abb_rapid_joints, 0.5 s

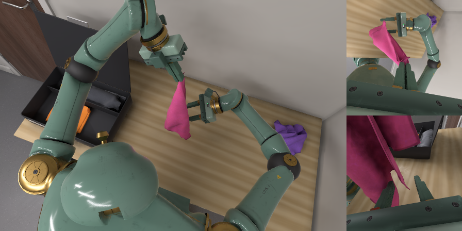R joints 83 30 -92 76 -57 75 -111, 478 -17 972, -35 81 -48, 91 40 1, 46. L joints 101 14 -44 87 156 -138 -42, 435 10 1284, -7 -51 -86, 9 -86 50, 2. Torso joints 331. Base. Camera 76 -100 1838, 39 13 -91, 36 -93 2
T_ROB_R: MoveAbsJ [82.6,30.0,-92.1,76.3,-57.1,74.6,-111.1], vmax, fine, tool0;
T_ROB_R: g_MoveTo 46.4;
T_ROB_L: MoveAbsJ [101.3,14.1,-44.3,86.7,156.3,-137.7,-42.1], vmax, fine, tool0;
T_ROB_L: g_MoveTo 2.2;
Set_torso [330.6];
Set_base [0.0,0.0,0.0];

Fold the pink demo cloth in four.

T_ROB_R: MoveAbsJ [81.9,29.4,-92.2,76.8,-57.1,72.8,-110.1], vmax, fine, tool0;
T_ROB_L: g_MoveTo 0.9;
Set_base [0.1,0.2,0.0];
